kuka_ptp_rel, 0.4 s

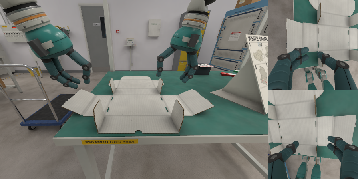R joints 117 56 -111 91 -64 53 -43, 542 -137 132, 9 19 -98, 2 -98 -19, 78, tips 0 -48 145, 12 47 147, -12 47 147. L joints 83 72 -69 119 -101 64 -24, 484 166 132, 30 -25 -92, -7 -97 24, 21, tips 0 19 145, 12 -20 146, -12 -19 146. Torso joints 461. Base. Head 0 26. Camera 199 0 240, 90 0 -43, 0 -100 0

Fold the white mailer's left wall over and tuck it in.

R: PTP_REL {A1 -1.92, A2 -22.78, A3 -1.02, A4 -14.94, A5 -0.27, A6 7.27, A7 9.61}
R: GRIP(80.1)
L: PTP_REL {A1 -1.26, A2 -9.18, A3 -4.79, A4 14.91, A5 -24.40, A6 12.20, A7 24.62}
L: GRIP(21.3)
L: SET_thumb({thumb_x 0.0, thumb_y 8.2, thumb_z 2.4})
L: SET_index({index_x 0.0, index_y -4.1, index_z 1.8})
L: SET_middle({middle_x 0.0, middle_y -5.6, middle_z 1.9})
